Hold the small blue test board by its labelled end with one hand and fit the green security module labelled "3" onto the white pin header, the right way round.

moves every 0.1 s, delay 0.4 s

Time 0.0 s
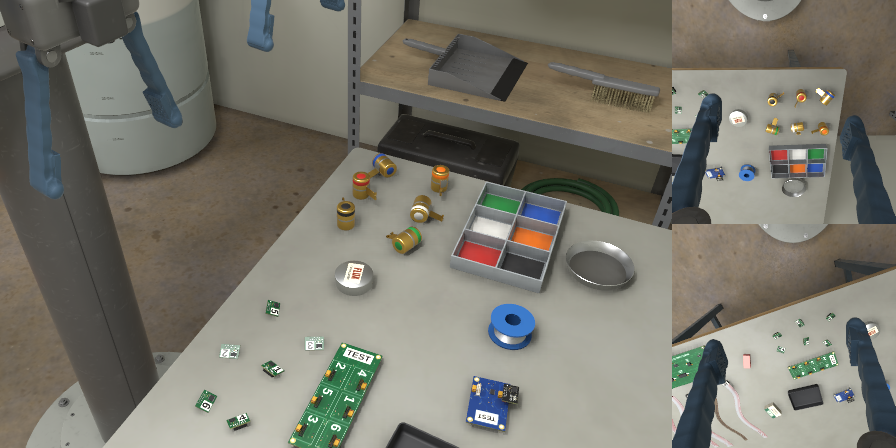C540 R446591383500600500559500581124e387542326 L487589447500600500559500581124e519546521

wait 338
R506503498500499499460
R515508496499498498460
R530516491499497496460
R543522488498495494500
R554528484497494492460
R561531483496493491476
R565533481496492490500e524521508
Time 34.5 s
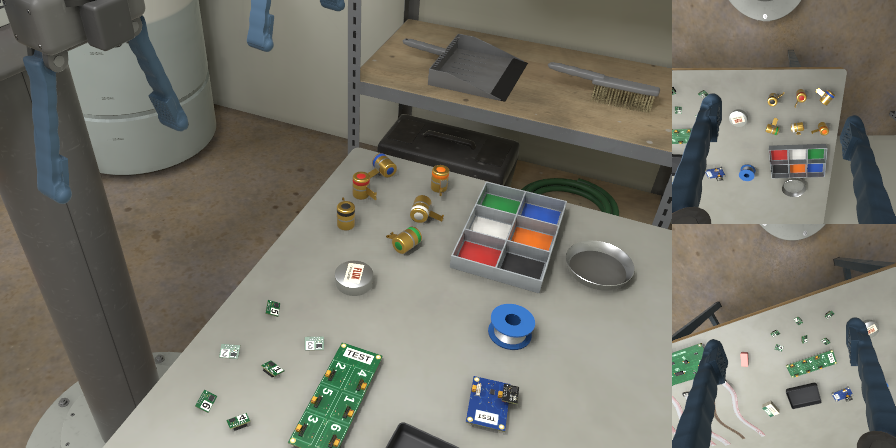C540 R450593382501600500558499582122e389543326 L487589447500600500559500581124e519546521

R566534481496492490500e525523510
R566534481496492489500e525525511
R566534481495492489500e525524512
R567534481495492489500e526524514
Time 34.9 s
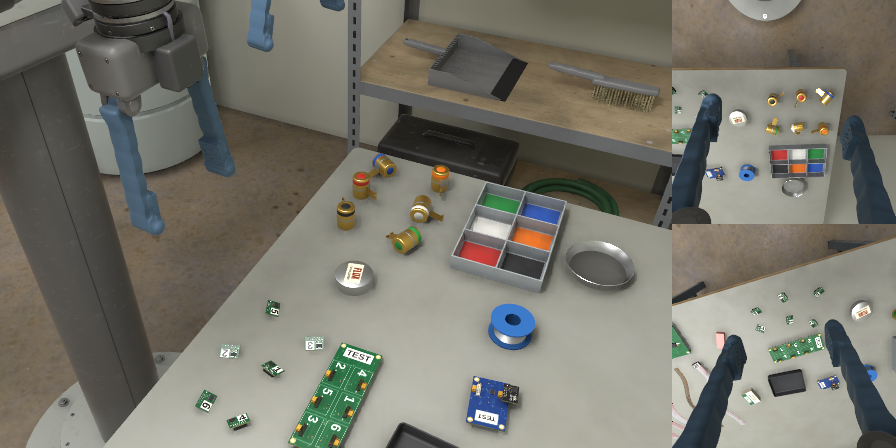C540 R468602377510600497552497586080e396547329 L487589447500600500559500581124e519546521

R567534481495492490500e527525516
R567534481495493490500
R566534481494493490500e528520520
R566534481494493489500e529516522
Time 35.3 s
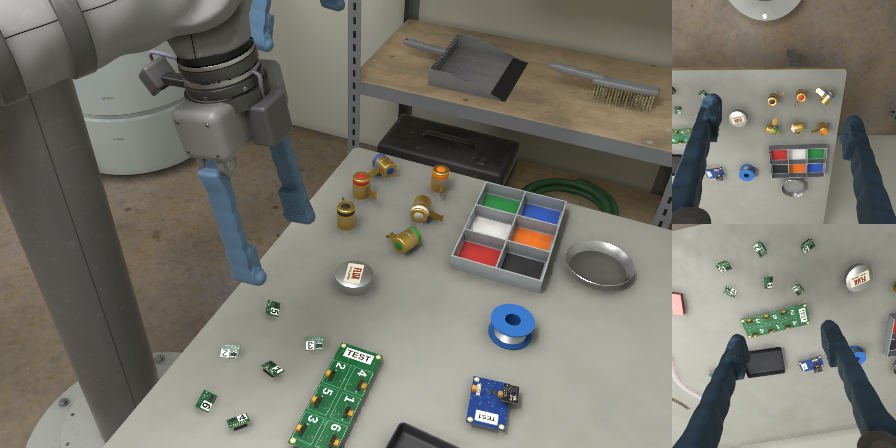C540 R489613371520598494544496590076e404555333 L487589447500600500559500581124e519546521

R566533481494492489500e529517525
R563533482494493490500e529521527
R558532483495494491500e529524530
R549532486496496493500e526524530
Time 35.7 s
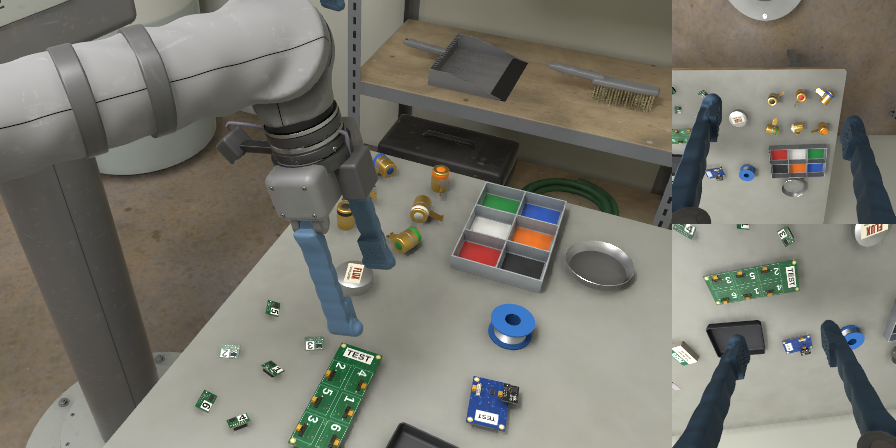C540 R508623366528596492537497593076e411560337 L487589447500600500559500581124e519546521

R541530488497497495500e524522530
R532529491
R526526493
R519522495
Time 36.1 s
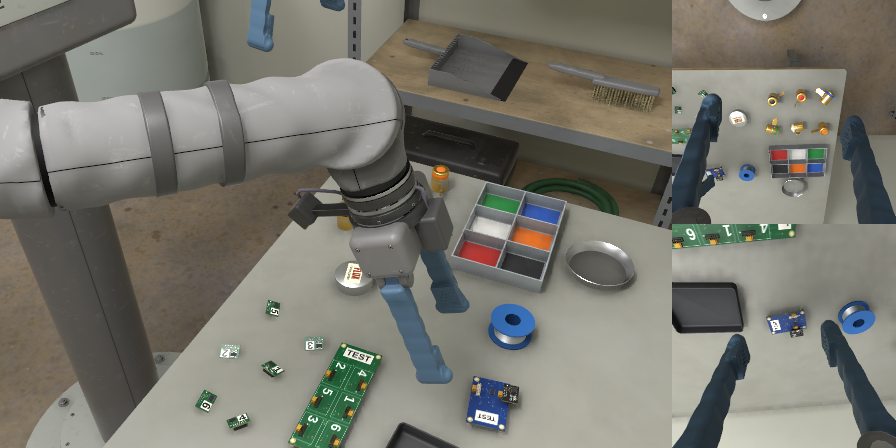C540 R527633361537592489530499595076e421566346 L487589447500600500559500581124e519546521

R514516496
hold
hold
hold
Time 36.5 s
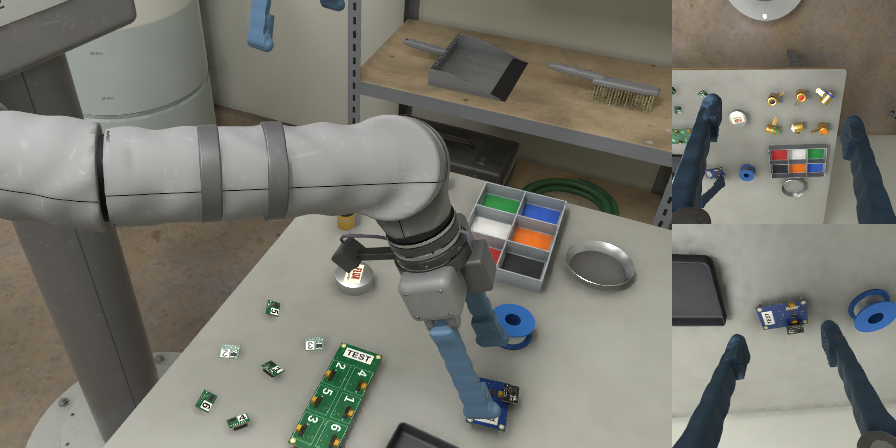C540 R538643358540591489528500596076e429573358 L487589447500600500559500581124e519546521

hold
hold
hold
hold
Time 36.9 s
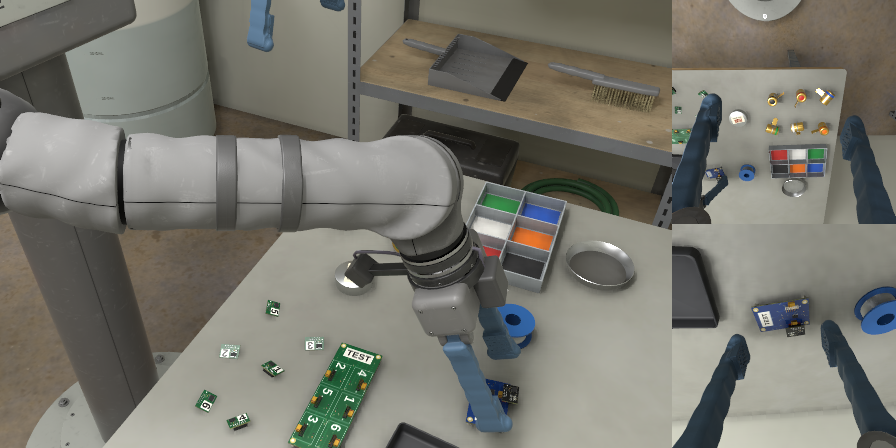C540 R540646357541591488528500596076e431574360 L487589447500600500559500581124e519546521

hold
hold
hold
R500503500500500500493
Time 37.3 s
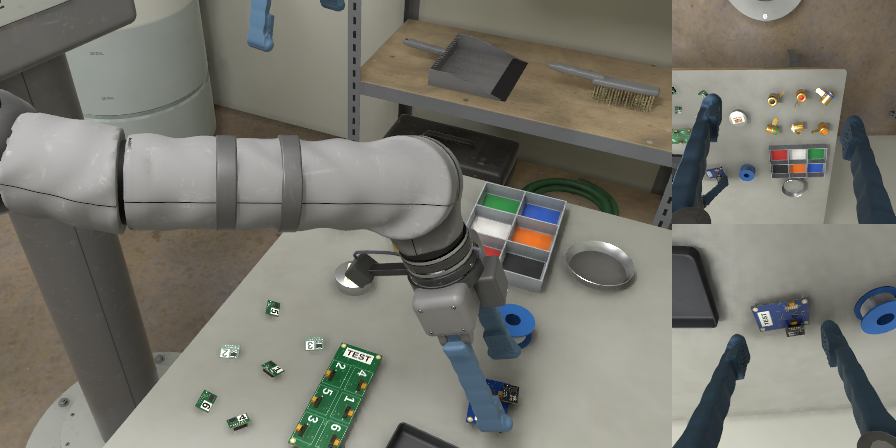C540 R540646357541591488528500596076e431574360 L487589447500600500559500581124e519546521

R501506500
R501511501
R501515502
R500516502500501500500
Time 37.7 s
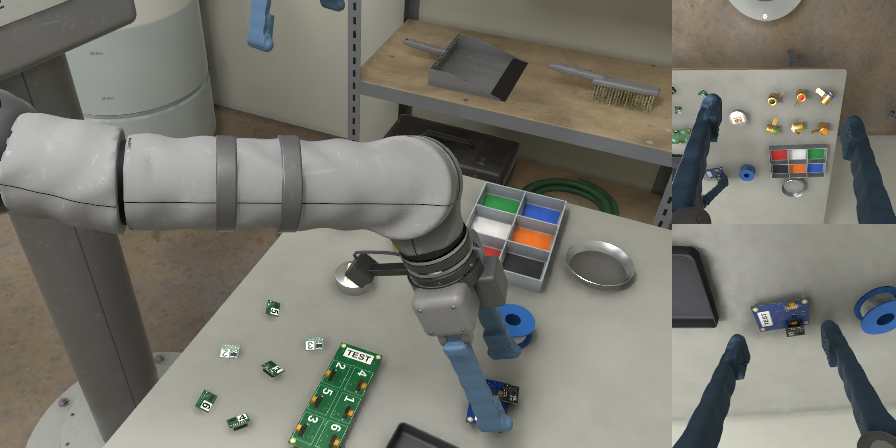C540 R540646357541591488528500596076e431575360 L487589447500600500559500581124e519546521

R500516500
R500512500
R500508500500500500494
hold
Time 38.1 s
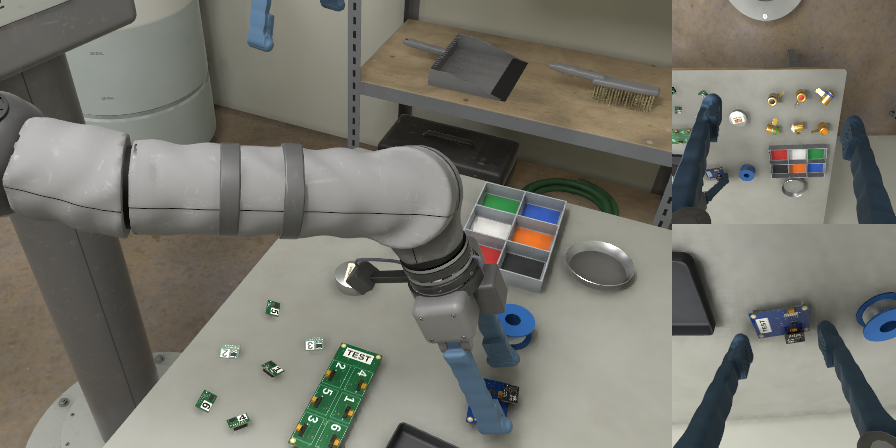C540 R540650357541591488528500596069e431577362 L487589447500600500559500581124e519546521

R500502500500500500460
R500502500500500500460
R500502500500500500490
R500502500500500500490
